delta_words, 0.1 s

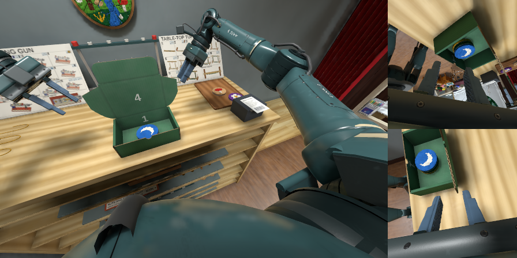R -49 229 525, -54 81 -24, -37 4 93, 35. L -380 224 323, 57 82 3, 39 -30 87, 40. Base. Camera 429, 0 71 70, 100 0 0

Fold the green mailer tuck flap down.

R right 1 tipaway 0 L left 6 up 7 near 6 tipnear 6 ccw 7 tipright 12 B500500500
